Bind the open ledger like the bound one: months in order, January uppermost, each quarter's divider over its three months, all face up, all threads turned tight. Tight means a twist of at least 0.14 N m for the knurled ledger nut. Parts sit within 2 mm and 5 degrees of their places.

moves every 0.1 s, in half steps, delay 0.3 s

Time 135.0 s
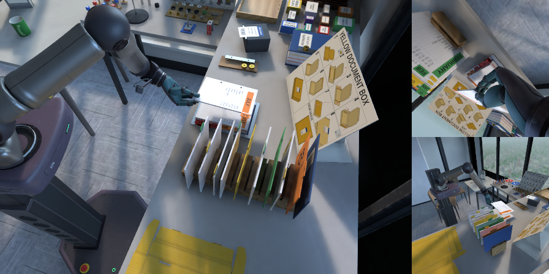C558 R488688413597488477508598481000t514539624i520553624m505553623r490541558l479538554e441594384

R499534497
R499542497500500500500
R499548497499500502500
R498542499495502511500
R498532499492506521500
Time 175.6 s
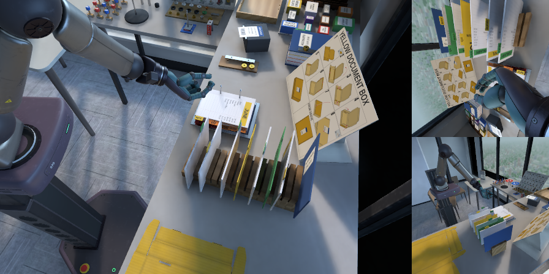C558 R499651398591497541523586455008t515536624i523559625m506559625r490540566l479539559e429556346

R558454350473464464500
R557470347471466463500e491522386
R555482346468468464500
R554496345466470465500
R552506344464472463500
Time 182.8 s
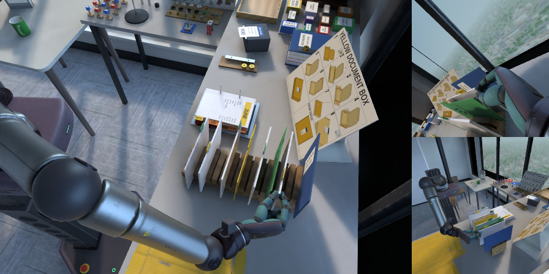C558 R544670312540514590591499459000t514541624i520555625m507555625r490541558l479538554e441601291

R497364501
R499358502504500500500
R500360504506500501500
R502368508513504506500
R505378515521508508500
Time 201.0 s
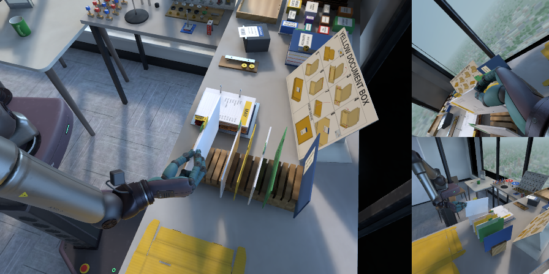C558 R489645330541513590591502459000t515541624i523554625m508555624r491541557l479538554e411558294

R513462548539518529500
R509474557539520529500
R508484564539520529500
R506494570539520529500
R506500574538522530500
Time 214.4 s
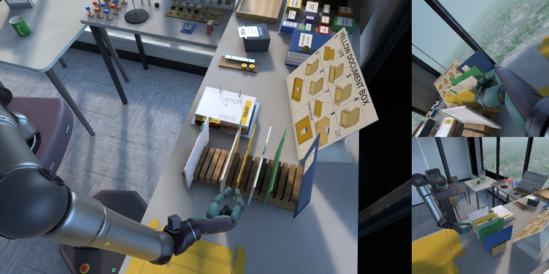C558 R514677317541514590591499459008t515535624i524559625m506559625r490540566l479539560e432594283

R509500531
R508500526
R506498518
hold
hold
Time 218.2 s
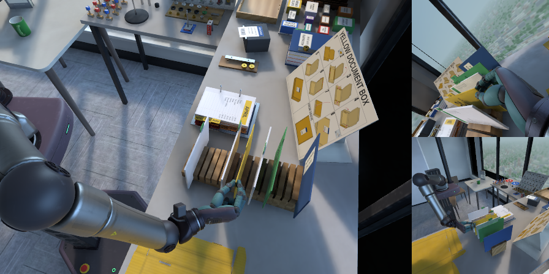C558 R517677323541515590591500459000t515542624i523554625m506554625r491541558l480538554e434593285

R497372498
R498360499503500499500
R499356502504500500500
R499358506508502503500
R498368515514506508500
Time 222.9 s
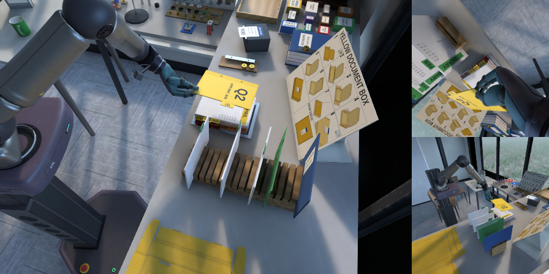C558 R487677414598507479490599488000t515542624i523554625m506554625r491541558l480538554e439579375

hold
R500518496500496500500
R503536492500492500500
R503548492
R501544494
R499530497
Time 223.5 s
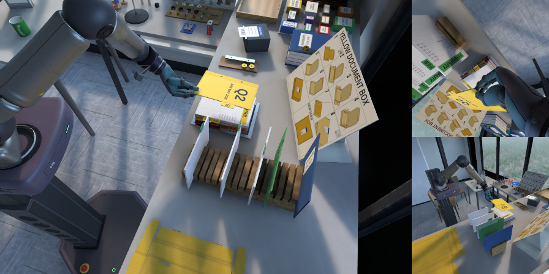C558 R487679414598507480490599488000t515542624i523554625m506554625r491541558l480538554e439579375

R497516498501498498500
hold
hold
hold
hold
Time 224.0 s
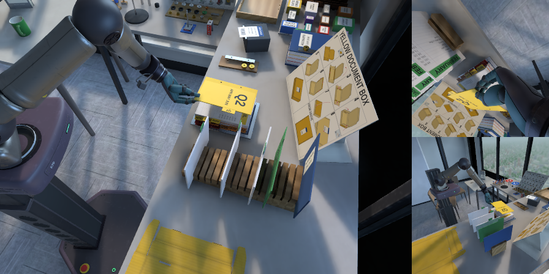C558 R487686413598507483491599488000t515542624i523554625m506554625r491541558l480538554e441584376

R498500499498500499500
R498504499
R498510499
R498512499
R497514498
R497514498
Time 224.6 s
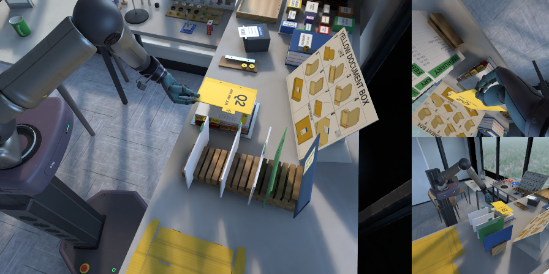C558 R487686413598507483491599487000t515542624i523554625m506554625r491541558l480538554e441585377

R497516498
R498518499
R498522499498500499500
R497526498496500502500
R497526498489500510500
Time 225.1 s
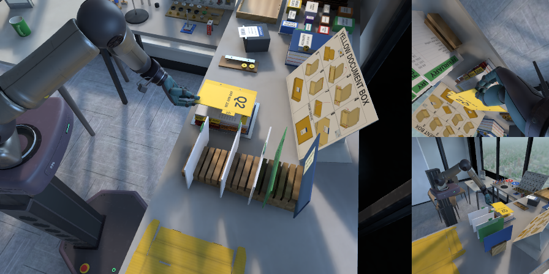C558 R487690413598507483491599487000t515542624i523554625m506554625r491541558l480538554e442587378

R497524498484502518500
R498520499478502524500
R498518499473504528500
R498514499473504528500
R498514499477504526500
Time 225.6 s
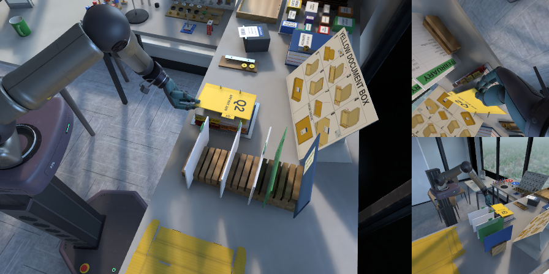C558 R487695413598511482485597481000t515542624i523554625m506553625r491541558l480538554e443591380

R496508500484502518500
hold
hold
hold
hold
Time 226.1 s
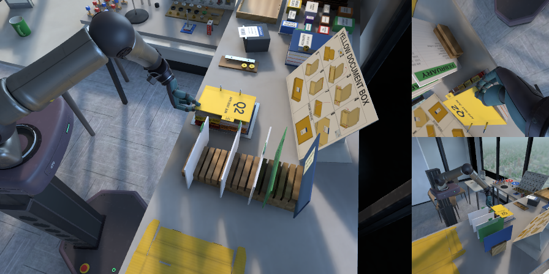C558 R487699413594524477469589467000t516542624i523556626m506552625r491541558l480538554e444596380

hold
Rt501519492i498489496m499491495l499500500
R495496497t499500500i500499500m500499500l500500501
R488492500t500498500i500502500m500502500l501500500
R481490505t500496500i500504500m501504500l501500500
R466490509t500494499i500506499m500508499r500500502l500500501
R454494514t499494500i500505499r500499504l500500503
R462496512m500504500
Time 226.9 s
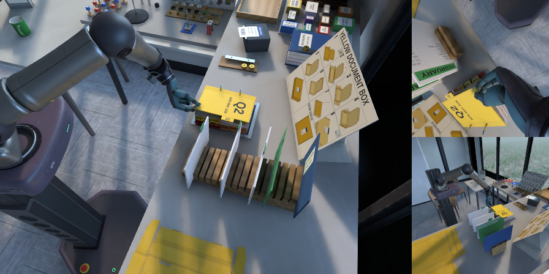C558 R487699414594525477468589466001t516540624i523558626m506553625r491541557l479538554e444596380

Ri500499500r499500505
R490498501i500498500l500500501
Rr500501503l500500501
Rr500500502l500500501
Rr500500502l500501501
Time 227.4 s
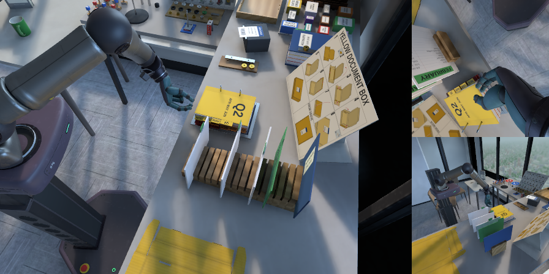C558 R480698416594525477468588466014t515533624i523563625m506561625r490540562l479538557e442595382

R499492497500498500500t500502500i500497500m501498500l500501502
R505470496499490497500t500505499i500498500r500501500l500501501
R512440491498478496500t500501500i500498500r500500501
R521406485495464492500t500507498i500497499m500497499r500500499
R529382476492452490500t500498500i500501500m500501500r500499500
R537370467492446486500t500498501i500500501m500501501
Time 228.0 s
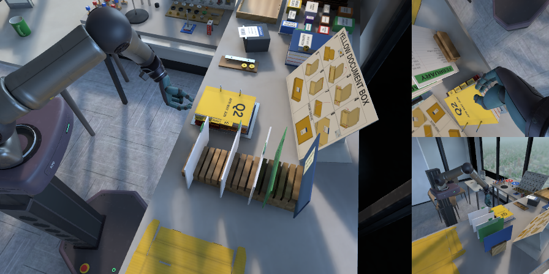C558 R480697416594525479469588465009t515535624i523560625m507559625r490541566l478539559e442594382

R540366459490440482500
R543366446489440479500
R544368433487440475500
R547374416486440473500
R549382401485442472500
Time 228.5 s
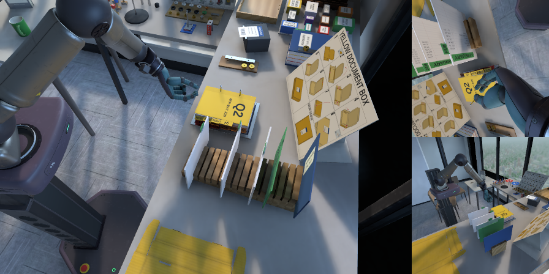C558 R487674413598517508488588455009t515535624i523559626m507560625r490540566l478539559e437573370

R549394387483444471500
R548406372482448468500
R547424360481452467500
R545440351480454464500
R544456346475456464500
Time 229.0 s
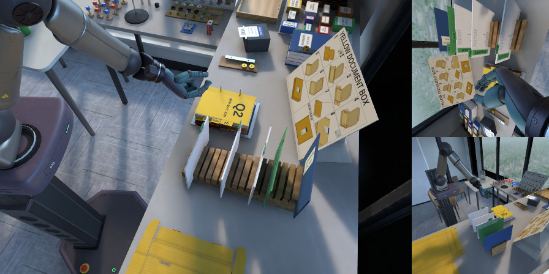C558 R497649398588503547524582449009t515535625i523559626m507559626r490540566l478539559e424552347

R541472342474458463500
R539488338472462462500
R538502336470466460500e509548376
R536516336468468461500e516560387
R535528341465470462500
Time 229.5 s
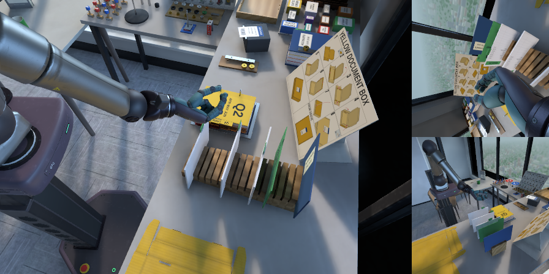C558 R506637373571493570555567450009t515535625i523559626m507559626r490540566l478539559e417549322

R532544346460474461500
R532556350458476462500
R531572359456480465500
R531586371458484469500
R531604392464488475500
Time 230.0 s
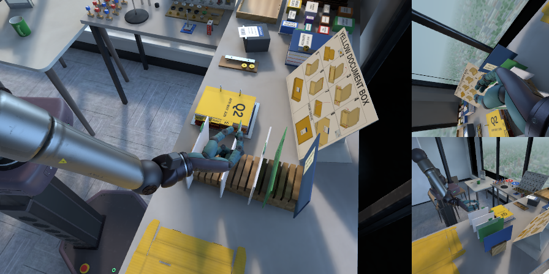C558 R515639338550495586582535454009t515535625i523559626m507559626r490540566l478539559e420560300

R530616417470492479500
R528620451480496487500
R525614483
R520590505495500497500
R516564517
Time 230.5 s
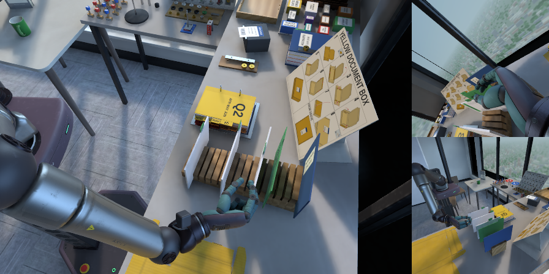C558 R521658313540510591591505459009t515535625i523559626m507559626r490540566l478539559e428580287

R508534517
R503516511
hold
hold
hold
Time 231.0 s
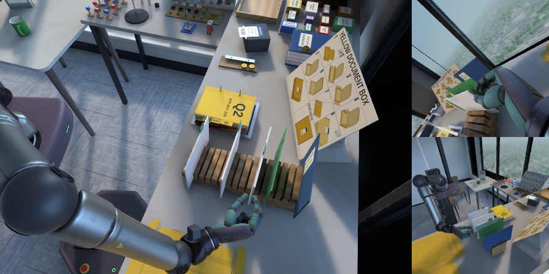C558 R525675311540513591592500460009t515535625i523559626m507559626r490540566l478539559e435596285

hold
hold
R498498503
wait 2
R500496512
R503496521
R507496530
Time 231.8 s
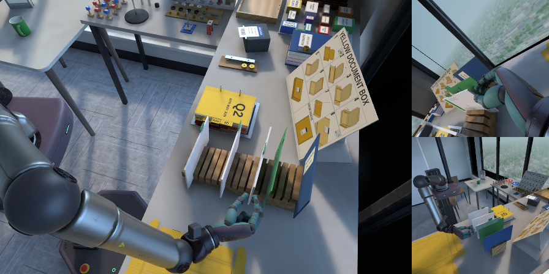C558 R526676312540514591591500459009t515535625i523559626m507559626r490540566l478539559e435597285

R508496536
R509496534498500499500
R507496530
hold
R501498510
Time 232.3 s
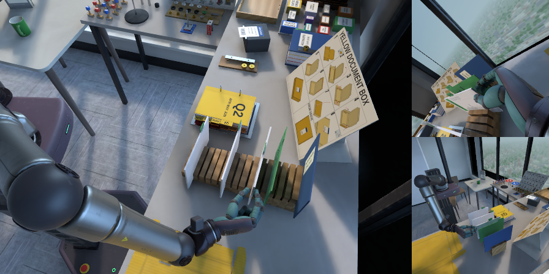C558 R527676317540514591591500459009t515535625i523559626m507559626r490540566l478539559e436596286

hold
hold
hold
Rt500506500i500494500m500494500
hold
Rt500506499i500493499m500494499
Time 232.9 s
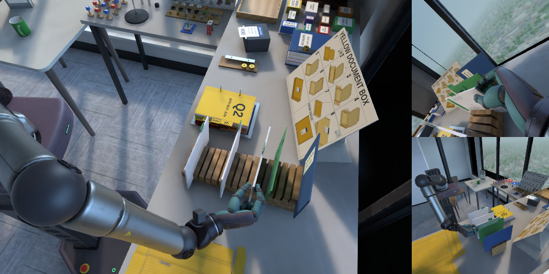C558 R528676320540514590591499459009t515535625i523559626m507559626r490540566l478539559e437596288

Rt501508497i499495498m499496498
Rt502523490i497488495m499490494r500501498l501500498
Rt505535481i496482491m498483490r500500497
Rt506538478i495480490m498482489r500500497l501500497
R497500501i498479490r500500497
Rt506537479m498482489r500500497l501500498
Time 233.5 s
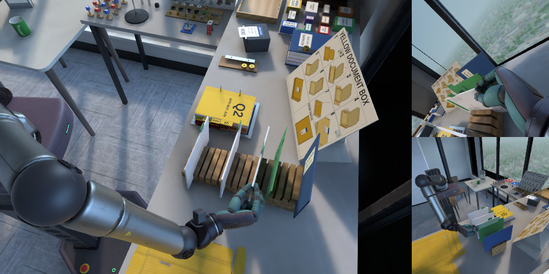C558 R528676320540514590591499459000t515539624i523554626m507555625r490540565l479539559e437596288

Ri496480490r500500497l500500498
Rr500500497l500500498
hold
Rr500501497l500501498
Rl501499501
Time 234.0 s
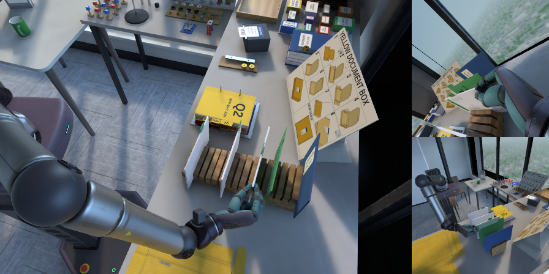C558 R528676320540514590591499459000t515540624i523554626m506554625r490540561l479539555e438596288

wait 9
R496492495
R493484489
R492462483
R491440480
R493412484
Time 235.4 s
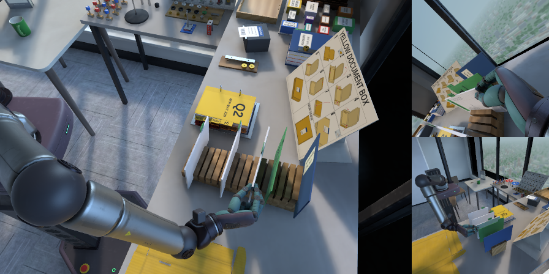C558 R528676320540514590591499459000t515540624i522554626m506554625r491541557l479538554e437596288

R495392490
R495372497
R496362502502500501500
R498356503503500502500
R499358506508502503500
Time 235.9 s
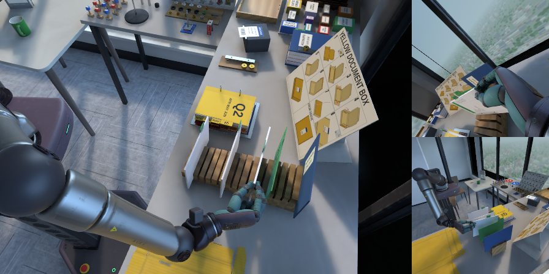C558 R527661316540515590591499459000t515540624i522554626m506554625r491541557l479538554e433586288

R497368512515504507500
R495382523523508512500
R491404537532512517500
R487428551536516522500
R483452562539518524500
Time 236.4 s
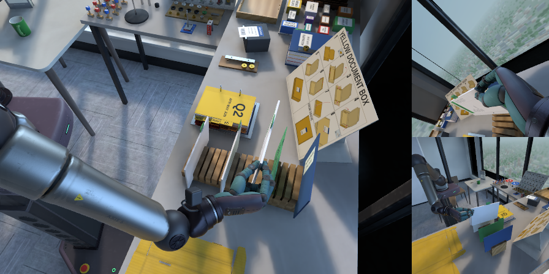C558 R527634317542511590591504458000t515540624i522554626m506554625r491541557l479538554e424566295

R479470572541518525500
R475486579541520525500
R473496582540520527500
R469506584538522526500
R467514588538522526500
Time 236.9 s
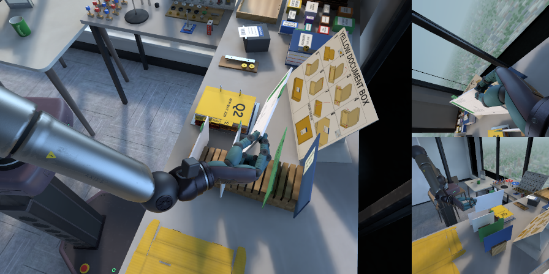C558 R525621327550498587584526452000t515540624i522554626m506554625r491541557l479538554e416554304

R466520589538522526500
R466524589537524528500
R463528590535526527500
R461532593535526527500
R460538595534528526500
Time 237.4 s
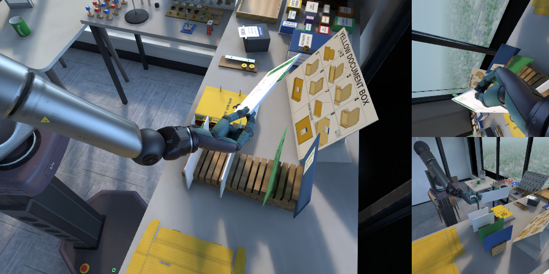C558 R520623345565485574568556452000t515540624i522554626m506554624r491541557l479538554e413549312

R460540595534530526500
R457546596534530526500
R456548597532532524500
R454554601533534523500
R453558603531536522500
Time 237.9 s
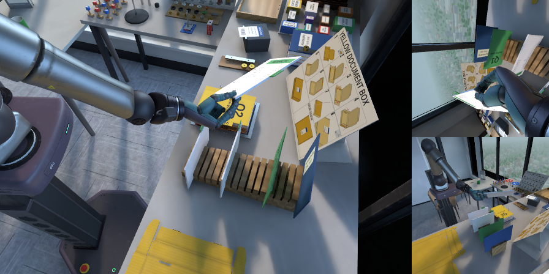C558 R514630364581483556547577457000t515540624i522553626m506554624r491541557l479538554e414546325

R451566606530538521500
R448570607529538518500
R446578606527540517500
R445584605527542514500
R444592602526542511500e561586611
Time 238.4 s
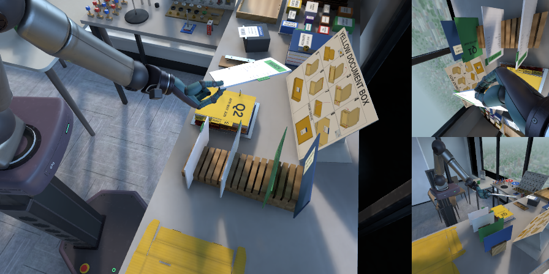C558 R506641384594486532525591467000t515540624i522553625m506554624r491541557l479538554e421549340

R442598598525544506500
R440604590521542501500
R440606578518542497500
R446598561516536493500
R455584545513528494500
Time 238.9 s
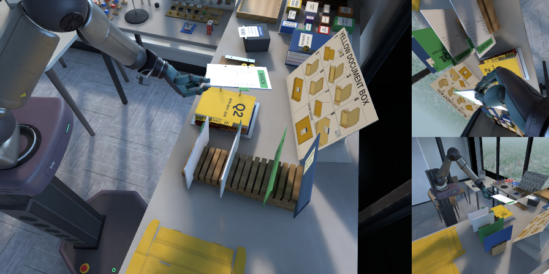C558 R496660404600491501509597480000t515539624i522553625m506554624r491541557l479538554e434564360

R470556526509518494500
hold
hold
hold
hold
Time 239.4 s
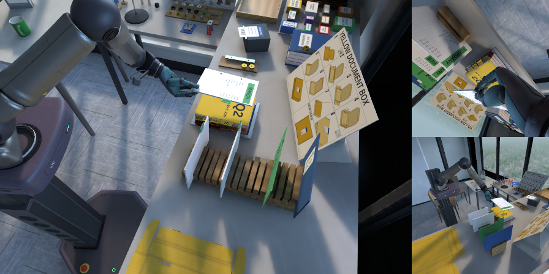C558 R487677414597489480508599486000t515539624i522553625m506554624r491541557l479538554e439584379

hold
hold
hold
R499496494
hold
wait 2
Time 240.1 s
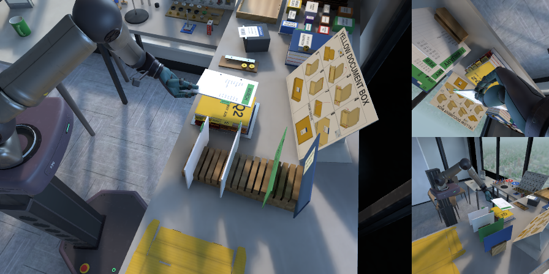C558 R487678415597489479509599487000t515539624i522553625m506554624r491541557l479538554e439585380

hold
R500510496
R503522492502498501500
R504534490
R504536490
R501534491501498498500
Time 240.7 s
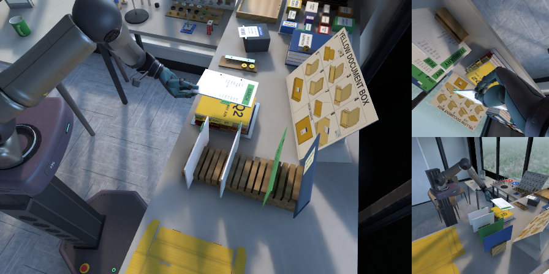C558 R487678414597489479509599487000t515539624i522553625m506554624r491541557l479538554e439585380

R499528494
R498518496
hold
R498502499
R498498499
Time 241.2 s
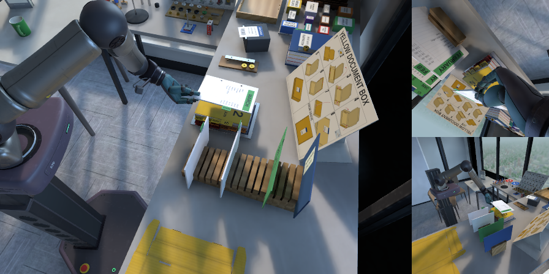C558 R488684413597489480508599488000t515539624i522553625m506554624r491541557l479538554e441590381

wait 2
R498500499
R498504499
R497508498
R497512498
R497514498
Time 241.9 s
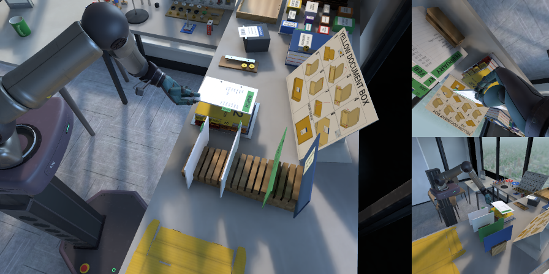C558 R488686413597489480508599488000t515539624i522553625m506554624r491541557l479538554e441591381

R498516499
R499520497
R499522497500500500500
R497522498499500506500
R497524498496502514500
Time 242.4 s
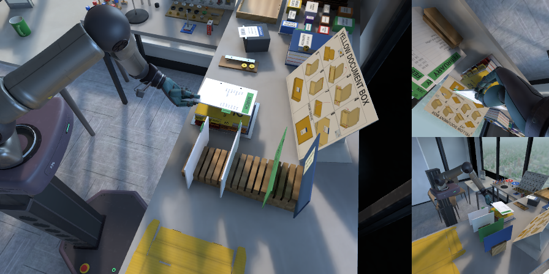C558 R488688413597489480508599488000t515539624i522553625m506554624r491541557l479538554e442593382

R497520498490504524500
R497516498486506534500
R497510498482508541500
R496508500483508543500
R496508500484508542500
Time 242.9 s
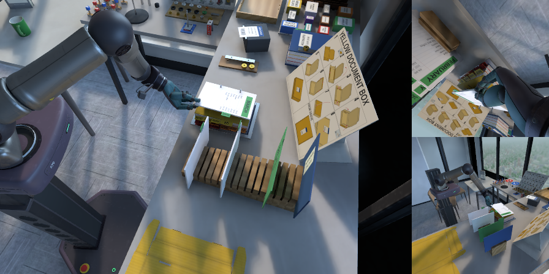C558 R488694413598495480502599485000t515539624i522553625m506553624r491541557l479538554e443596382

R496508500484508537500
R496506500489506526500
R497502498
hold
hold
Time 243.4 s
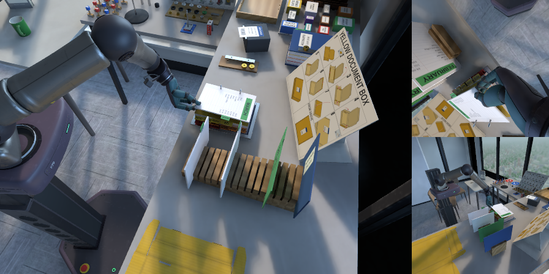C558 R488697413594519474474593475000t517540624i522555626m506552624r491541557l479538554e445597378

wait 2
R497498498t501520492i499488496m499492496
R494496499t499500500i500499500m500499500
R488494500t500498500i500502500m500502500
R479492503t500496500i499504500m500504500
R464492508500500500500t500495500i500506499m500507500r500500502l500500501
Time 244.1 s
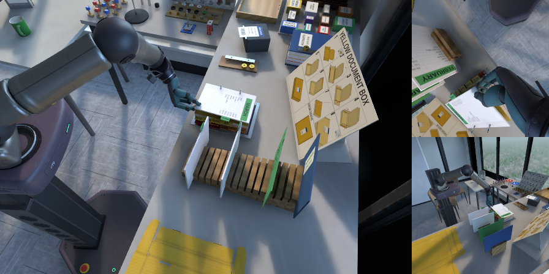C558 R488698413593525472468591473000t517540624i522556626m506552624r491541557l479538554e446598378

R454492514t499495500m500507500r500499504l500500503
R462494512i501503498m501504500
R477496507t499499500i502500499r500500505l500500503
Rt499500500i501499500m500500501r499501504l500501502
Rr499501503
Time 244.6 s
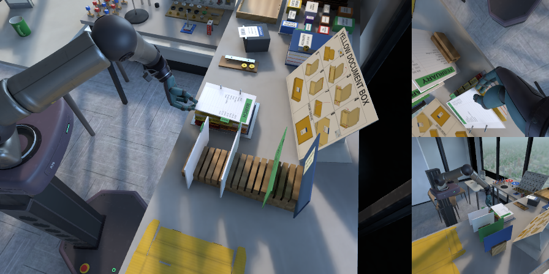C558 R483697414593525472467590472012t517534624i522562626m506559625r491540560l479538556e445597379

Ri500498500r500500502l500501501
hold
R499494497500498500500m500499500
R506472494498488499500t500505499i500498500m500497499
R515446491498476499500t500502500m500499500
R522418483497462498500t500506499i500498500m500497499
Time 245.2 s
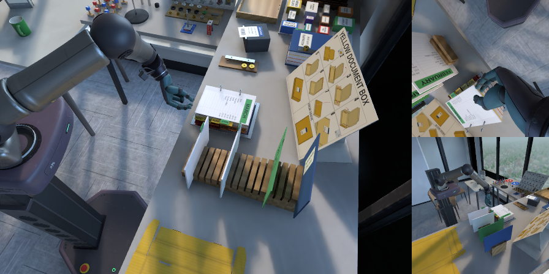C558 R480697416593525472467590472013t515533624i524561625m506561626r490540566l479539559e444597380

R528400477493450496500t500499500i501500500m501500500
R530394471493442493500i501500500m500501500
R529394464492438490500i500500501
R527396456491436488500i499500500
R525396448491436485500
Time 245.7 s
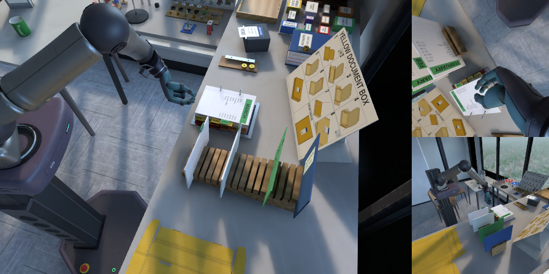C558 R483688415596524485472590467006t515537624i524559625m506558625r490540566l479539559e443586373

R522398438491438480500
R519400427490438478500
R516406413490440475500
R511414399487442471500
R504426383487444468500
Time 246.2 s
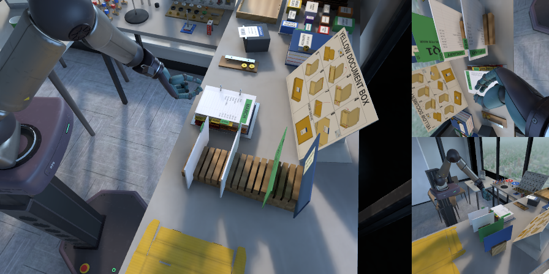C558 R490665408594515530500589454010t515534624i523559625m506560625r490540566l479539559e435564355

R497438371484446464500
R489456362484448462500
R482470355481452458500
R474488352478454456500
R469502352476458452500
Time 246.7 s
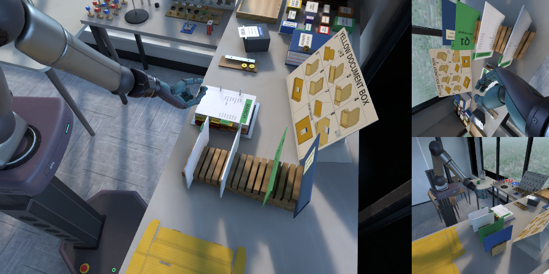C558 R493647389577502564536581454010t515534624i523559625m506560625r490540566l479539559e421550331

R464518353471464452500
R461532358468468449500
R458546366462474451500
R457558375460478451500
R457572387457484455500
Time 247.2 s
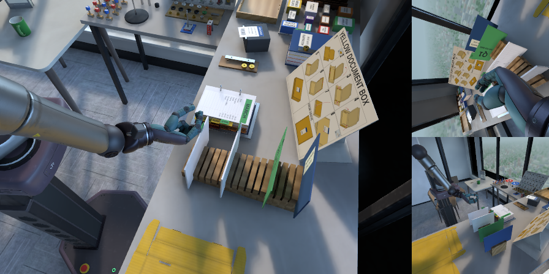C558 R488645360554495584570558458010t515534624i523559625m506560625r490540566l479539559e415554302

R457584398458488458500
R462602417461492464500
R467616440467496470500
R477620469475498480500
R486614496
